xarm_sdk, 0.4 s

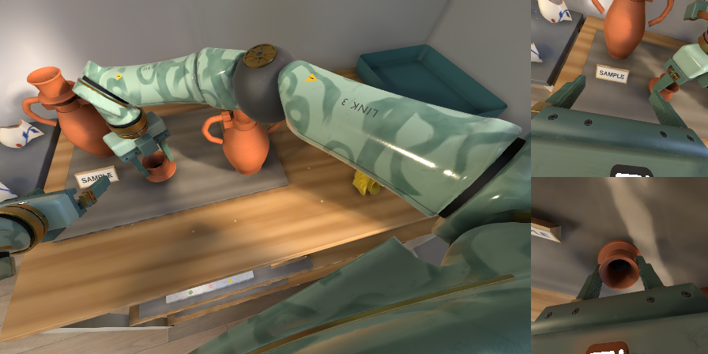R 577 58 43, 0 0 -100, 33 -94 0, 56. L 529 207 108, 81 -19 -56, -22 -97 0, 110. Base. Camera 158 -31 490, 49 -25 -84, -45 -89 0
right.set_servo_cartesian([576.6, 58.3, 43.0, -180.0, -0.2, 19.3])
right.set_gripper_position(432)
left.set_servo_cartesian([528.8, 207.3, 108.3, 179.6, -55.8, -12.6])
left.set_gripper_position(848)
base.move(0.0, 0.0, 0.0)

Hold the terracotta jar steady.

right.set_servo_cartesian([575.0, 26.4, 94.1, -180.1, -0.3, 23.0])
right.set_gripper_position(355)
left.set_servo_cartesian([504.6, 128.7, 96.6, 180.2, -57.2, -29.1])
base.move(-0.1, 0.2, 0.0)
